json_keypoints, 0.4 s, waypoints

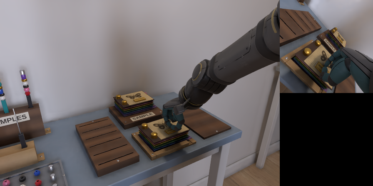R 490 -94 54, 0 0 -100, 100 -6 0, 0, tips 15 32 90, 16 47 91, 5 37 63. Base. Camera 99 268 399, 77 -50 -40, -55 -84 -2
{"arm": {"points": [490.1, -94.0, 173.7, 480.0, -93.5, 53.7, 500.0, -94.6, 53.7], "thumb": [14.9, 32.2, 90.5], "index": [15.8, 47.0, 91.3], "middle": [5.4, 36.9, 62.6]}, "base": [0.0, 0.0, 0.000]}

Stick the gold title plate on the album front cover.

{"arm": {"points": [489.0, -95.7, 163.7, 478.9, -95.2, 43.7, 498.9, -96.3, 43.7], "thumb": [14.8, 32.1, 90.0], "index": [15.8, 47.1, 91.3], "middle": [5.2, 36.9, 62.3]}, "base": [0.0, 0.1, 0.000]}
